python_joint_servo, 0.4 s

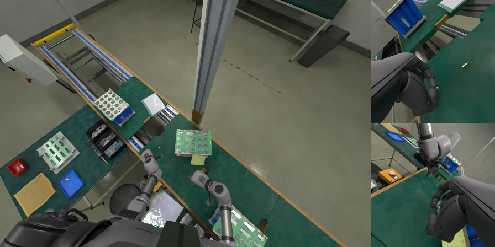R joints -33 -1 91 -123 55 79, 184 -49 941, 4 18 -98, 36 91 18, 4, tips 16 33 108, 22 60 110, 5 44 74, -11 40 66, -27 38 60. L joints -16 -3 61 -57 -36 96, 280 295 822, -3 -3 -100, -61 -79 5, 0, tips 15 -39 109, 21 -50 110, 5 -45 64, -12 -42 58, -28 -40 52. Torso joints 742. Base. Camera 215 11 1829, 36 7 -93, 20 -98 0
right.servo_j([-0.571, -0.011, 1.583, -2.148, 0.968, 1.372])
right.gripper.move(0.004)
right.move_thumb(0.016, 0.033, 0.108)
right.move_index(0.022, 0.060, 0.110)
right.move_middle(0.005, 0.044, 0.074)
right.move_ring(-0.011, 0.040, 0.066)
right.move_little(-0.027, 0.038, 0.060)
left.servo_j([-0.276, -0.061, 1.066, -0.993, -0.628, 1.672])
left.gripper.move(0.000)
left.move_thumb(0.015, -0.039, 0.109)
left.move_index(0.021, -0.050, 0.110)
left.move_middle(0.005, -0.045, 0.064)
left.move_ring(-0.012, -0.042, 0.058)
left.move_little(-0.028, -0.040, 0.052)
torso.move(0.742)
base.move(0.000, 0.000, 0.000)

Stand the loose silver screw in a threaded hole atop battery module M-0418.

right.move_thumb(0.016, 0.032, 0.108)
right.move_index(0.022, 0.061, 0.110)
right.move_middle(0.005, 0.043, 0.075)
left.servo_j([-0.347, -0.079, 1.290, -0.499, -0.588, 1.077])
left.move_thumb(0.016, -0.043, 0.106)
left.move_index(0.021, -0.046, 0.107)
left.move_ring(-0.011, -0.041, 0.058)
left.move_little(-0.027, -0.040, 0.052)
